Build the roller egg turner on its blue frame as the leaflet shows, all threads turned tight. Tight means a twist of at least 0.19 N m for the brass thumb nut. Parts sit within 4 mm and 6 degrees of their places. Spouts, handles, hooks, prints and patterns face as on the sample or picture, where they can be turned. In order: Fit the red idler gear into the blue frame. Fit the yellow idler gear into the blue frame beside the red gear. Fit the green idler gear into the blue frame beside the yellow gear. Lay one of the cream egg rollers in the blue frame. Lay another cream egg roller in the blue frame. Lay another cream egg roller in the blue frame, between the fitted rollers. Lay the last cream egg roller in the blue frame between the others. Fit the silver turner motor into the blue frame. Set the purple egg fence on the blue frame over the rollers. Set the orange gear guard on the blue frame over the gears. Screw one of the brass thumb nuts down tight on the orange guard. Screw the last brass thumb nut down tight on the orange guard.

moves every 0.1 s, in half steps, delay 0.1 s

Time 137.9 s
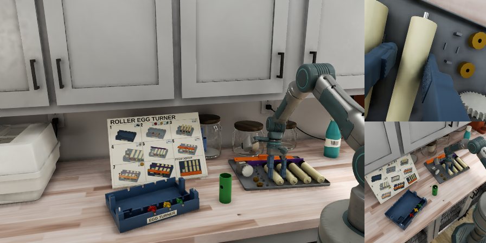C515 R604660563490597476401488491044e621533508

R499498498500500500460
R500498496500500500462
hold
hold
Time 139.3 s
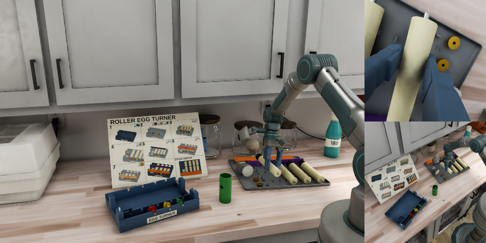C515 R594646560489597478406483470034e616522500

R398466463515436517500
R398466463515436517500
R397468466515436517500
R396470464514436515500
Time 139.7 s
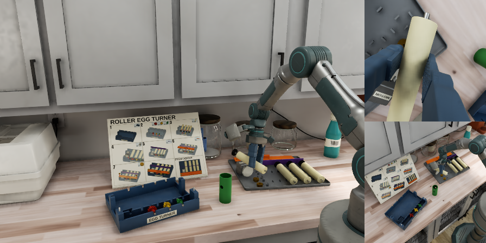C515 R576640554488598483428480434034e608517494

R396472464516434514500
R395476462518434514500
R395478462518434514500
R396480464517434512500
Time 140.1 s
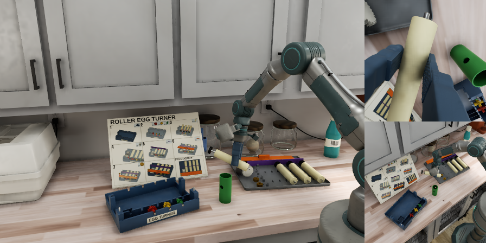C515 R551635547485598489474486405034e596513486

R396484464519434511500
R396490464519434511500
R395492462520432508500
R396496464520432508500
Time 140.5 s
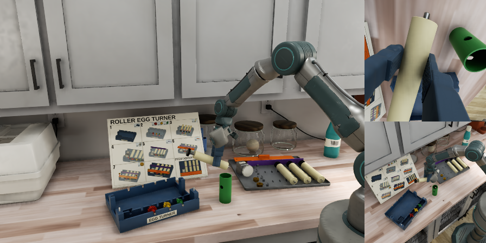C515 R529632540483598494522498403034e586514480

R396498464521432507500
R396502464521434506500
R396506464521434506500
R397510466521434506500
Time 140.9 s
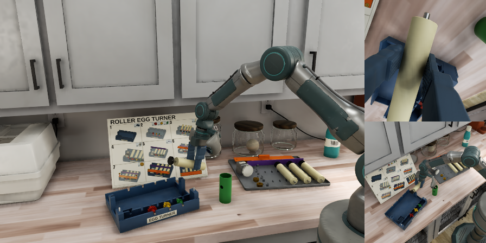C515 R506633533481598500566513426034e575519475

R398512465522434505500
R398514465523434502500
R398516465522434500500
R399518467522434500500
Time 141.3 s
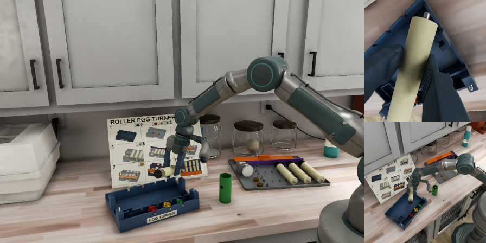C515 R487635527479598505590521462034e567525472

R399520467522436500500
R401522466524438499500
R409522469522442500500
R420520472520448499500
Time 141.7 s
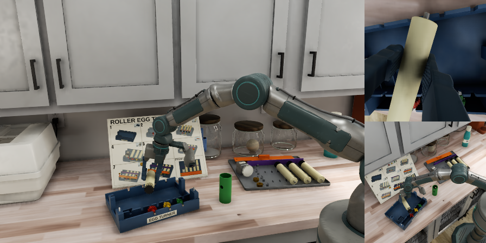C515 R465640520477597510597522510034e555539468

R437518480515458499500
R455520484513468498500
R475522490507482501500
R493520495
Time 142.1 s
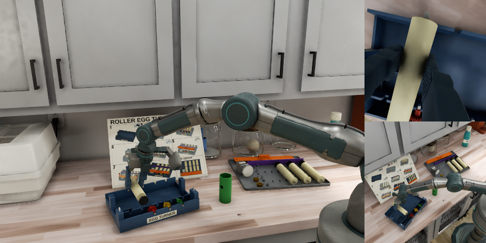C515 R450645516476596514589516542034e547553465

R502508499501498502500
hold
hold
hold
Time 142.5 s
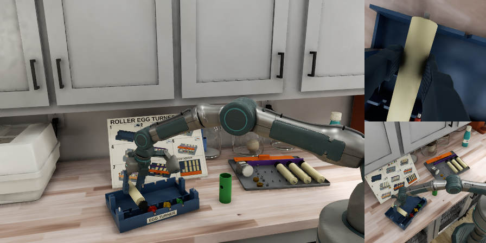C515 R448648515475596514587516546034e546556465

hold
hold
R508496498
R511496499
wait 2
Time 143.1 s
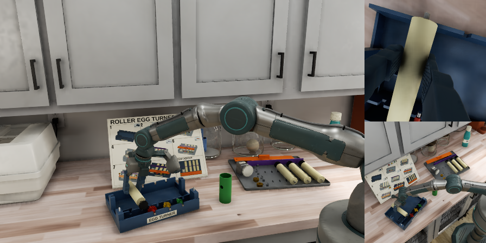C515 R449648515475596515587516546034e546555465

hold
R504504500
R504508500500502500500
R504512500
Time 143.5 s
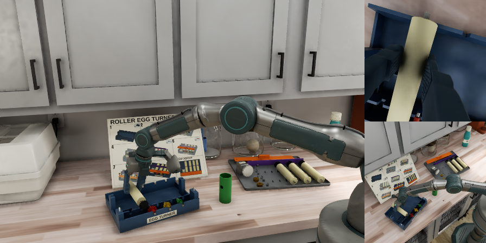C515 R449649516475596514588516546034e546556465

R504512498
R504514498
R504514498
R504514498
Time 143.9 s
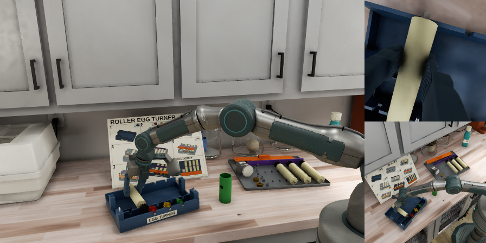C515 R449653516475596515588516545034e546558465

R504512498
R504510500
R504508500
hold
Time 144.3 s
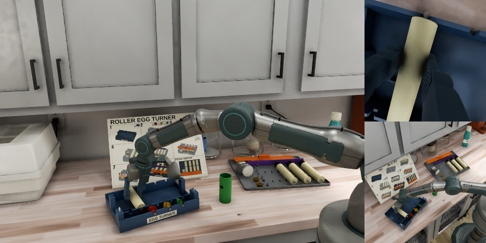C515 R449656516475596515588516545034e545560465

hold
hold
R505500497500500500510
R505500497500500500505
hold
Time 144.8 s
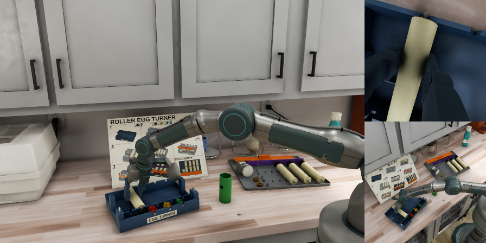C515 R449656516475596515588516545034e545560465

hold
hold
hold
hold
hold
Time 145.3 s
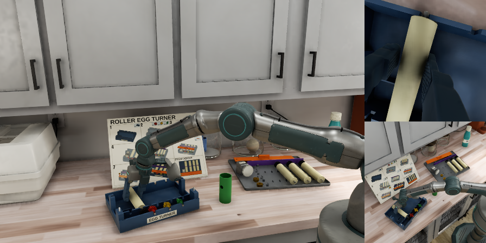C515 R449657516475596515588516545039e545560465

R504492500
R506486499
R507476501
R507466501
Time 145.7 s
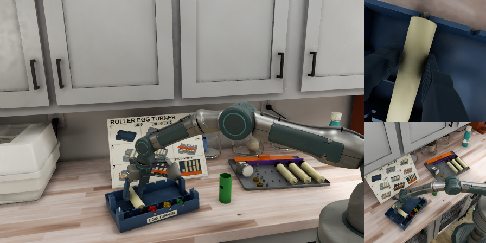C515 R449656516475596515588516545039e546560465

R510456502
R519446502498506501500
R530440507496514502500
R561454519494528501500
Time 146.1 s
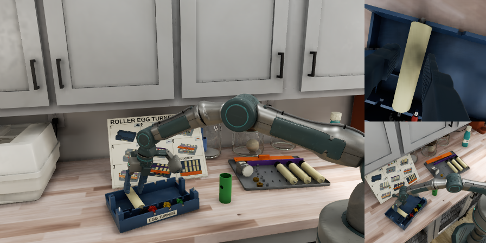C515 R452645517475596515590517541039e549549465

R590474530490540503500
R608484534488548503500
R613484536487552504500
R613484536486554503500
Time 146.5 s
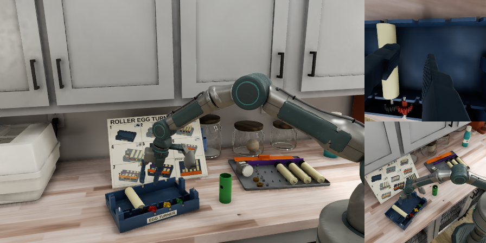C515 R472641524477596515597522509039e559533468

R613486536487554502504
R613488536487554502500
R613488536487554502500
R614488538488554503500
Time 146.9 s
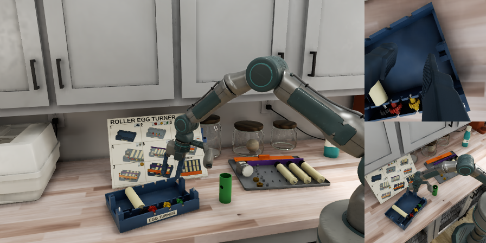C515 R492639530479597515593524474043e567524471

R614488538490554503500
R613490536490554503500
R613490536490554503500
R611492537490554503500
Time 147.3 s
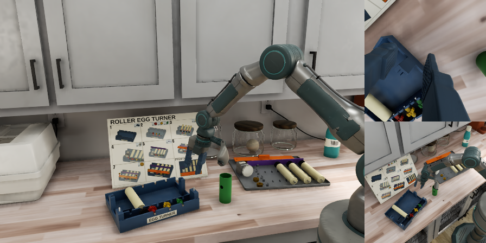C515 R515637538482597515575523438043e579515474

R612494539490554503500
R614496538490554503500
R613496536492554502500
R611496537493554504500
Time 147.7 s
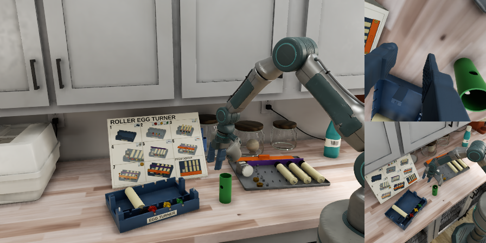C515 R542637546485598514540519411043e592509479

R611498537493554504500
R613500536493554504500
R611502537494554501500
R611504535495554503500
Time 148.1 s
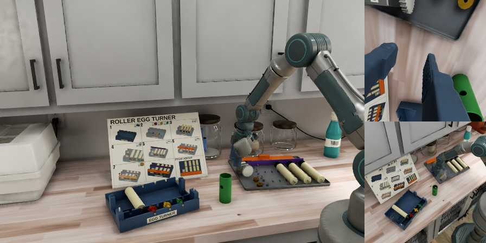C515 R565637554488598514502515401043e603507483

R609504536495554503500
R611504535495554503500
R611506537495554503500
R611508535496556502500
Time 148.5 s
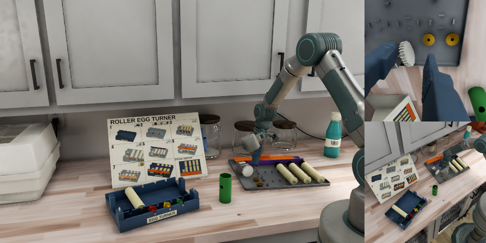C515 R588639562491599514464510407043e614508487

R609510536496556502500
R609510536497554504500
R609510536497554504500
R609510536497554504500
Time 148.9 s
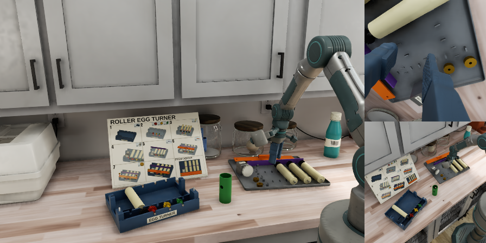C515 R611641570493599514430505429043e625510492

R606512535498554501500
R608514534498554501500
R606512535499554503500
R603512534499552503500
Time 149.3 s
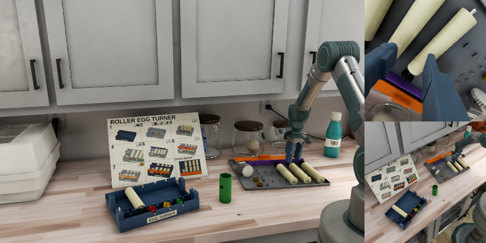C515 R634645577496599514408502461043e635515497

R597512531499548503500
R578518524500538500500
R557526517502528499500
R529528508502516499500
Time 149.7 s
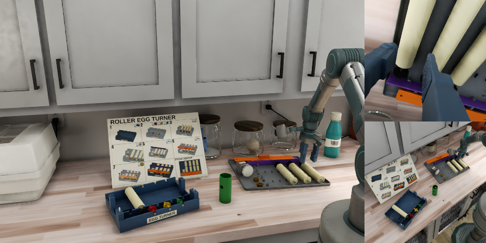C515 R651649583498599514401500489043e644522502

R510522502
R501510497502502499500
R501502497
hold
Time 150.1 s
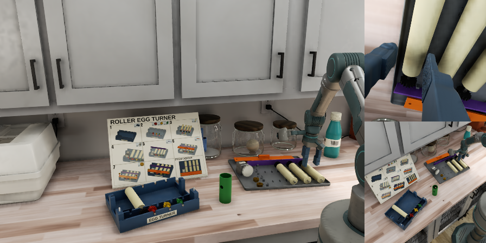C515 R652653583499599515400500492043e645524503

hold
R498496496
hold
R498500496
R496508497
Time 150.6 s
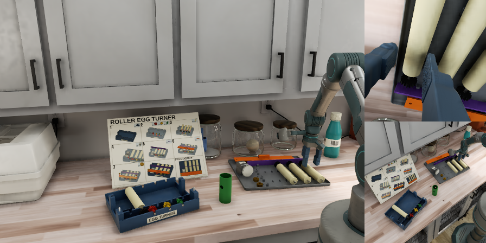C515 R652653583499599515400500492043e645524503

R496516497
R498522496
R500522496500498500500
R503514496
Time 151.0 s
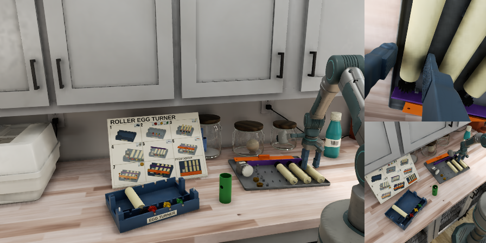C515 R652657583499599514400500492043e645527505

R503504496500500500500
R501498497
R501498497
R501498497500500500460
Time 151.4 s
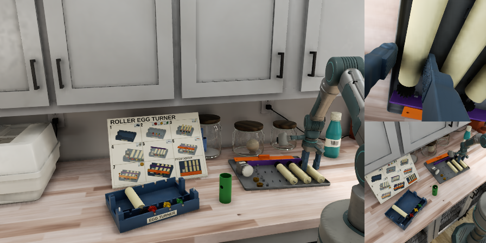C515 R652658583499599514400500492043e645527505

R501498497500500500460
R501498497500500500460
R501496497500500500465
hold
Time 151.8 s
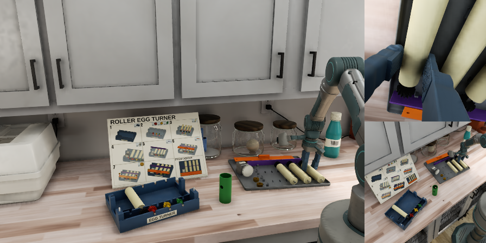C515 R652658583499599514400500491034e645528505

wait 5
R496498495
R495498494
hold
hold
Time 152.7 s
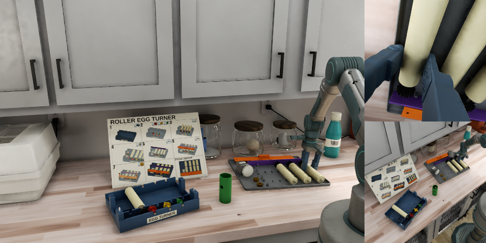C515 R652658583499599514400500492034e645527505

R498494496
R498486496
R496474497
R491454495501494497500
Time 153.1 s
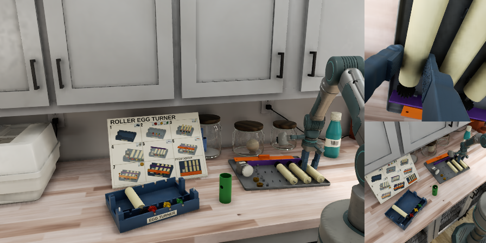C515 R652656583499599514400500492034e644526504

R480442490500486496500
R452448479499470494500
R423464471496456493500
R403474465495444489500
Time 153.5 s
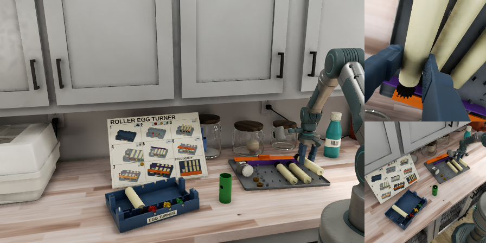C515 R645648581500599514403503477034e641520501

R397474461494436487500
R393474459495434489500
R393474459495434489500
R395476458493434490500
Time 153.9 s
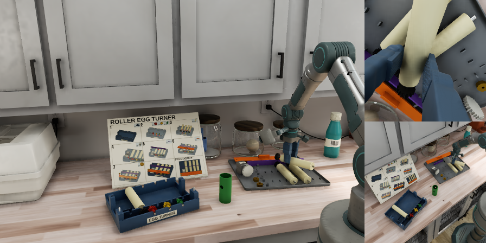C515 R620642573503599511428510432034e626513495

R395478458493432490500
R393478459492432493500
R392478457491432491500
R392478457491434491500
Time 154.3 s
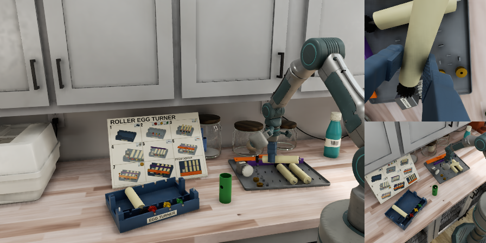C515 R598638565506599508470509405034e614511490

R393482454491434491500
R393482454492432493500
R393484454490432494500
R395484453488432495500
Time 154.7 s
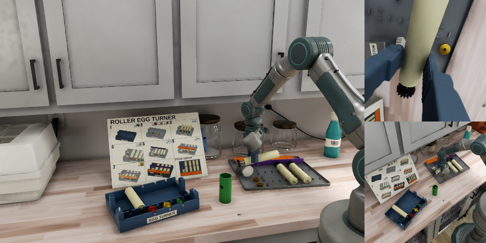C515 R575635556509599506519504402034e602510485

R395488453488432493500
R395488453488430495500
R395490453488430495500
R396490451488432495500
